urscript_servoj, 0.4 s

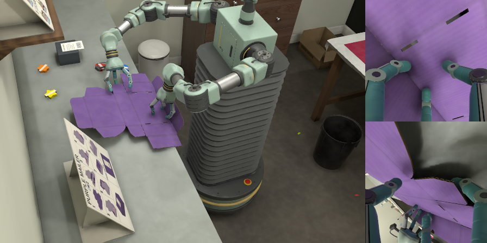R joints 81 37 -94 68 -72 71 -33, 595 -140 915, 0 67 -74, -87 -37 -34, 94, tips 0 -55 147, 48 27 147, -48 28 147. L joints 90 21 -108 117 -138 90 74, 440 52 876, 22 0 -98, 98 0 22, 63, tips 0 40 147, 33 -19 147, -35 -20 147. Torso joints 376. Base. Camera 933 1374 2269, -29 -63 -72, -93 36 6
servoj([1.4127, 0.6497, -1.6405, 1.1890, -1.2561, 1.2433, -0.5831]) # right
rq_move(86) # right
set_thumb([0.000, -0.055, 0.147]) # right
set_index([0.048, 0.027, 0.147]) # right
set_middle([-0.048, 0.028, 0.147]) # right
servoj([1.5679, 0.3681, -1.8893, 2.0474, -2.4149, 1.5743, 1.2985]) # left
rq_move(142) # left
set_thumb([0.000, 0.040, 0.147]) # left
set_index([0.033, -0.019, 0.147]) # left
set_middle([-0.035, -0.020, 0.147]) # left
set_torso([0.376])
set_base([0.000, 0.000, 0.0000])

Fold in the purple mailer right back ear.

servoj([1.4777, 0.6272, -1.6393, 1.2513, -1.2744, 1.2358, -0.4658]) # right
rq_move(87) # right
set_index([0.048, 0.028, 0.147]) # right
set_middle([-0.048, 0.027, 0.147]) # right
servoj([1.5405, 0.3651, -1.8382, 1.8308, -2.1082, 1.5608, 1.0204]) # left
rq_move(135) # left
set_thumb([0.000, 0.039, 0.147]) # left
set_index([0.039, -0.023, 0.148]) # left
set_middle([-0.033, -0.023, 0.147]) # left
set_base([0.000, 0.000, 0.0002])
